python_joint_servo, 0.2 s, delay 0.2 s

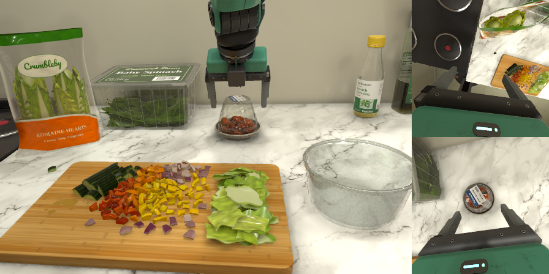R joints -63 124 26 77 110 -31 16, 684 -583 95, 41 -5 -91, -9 -100 1, 96. L joints 104 3 -92 80 -77 91 -103, 567 -111 299, 0 0 -100, 0 -100 0, 110. Torso joints 756. Camera 3 -545 326, 91 5 -42, 3 -100 -5
right.servo_j([-1.107, 2.171, 0.446, 1.351, 1.918, -0.542, 0.273])
right.gripper.move(0.096)
left.servo_j([1.808, 0.044, -1.610, 1.390, -1.335, 1.585, -1.799])
left.gripper.move(0.110)
torso.move(0.756)

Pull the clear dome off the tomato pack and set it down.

right.servo_j([-1.145, 2.276, 0.347, 1.281, 2.130, -0.451, 0.166])
left.servo_j([1.808, 0.045, -1.609, 1.391, -1.335, 1.585, -1.798])
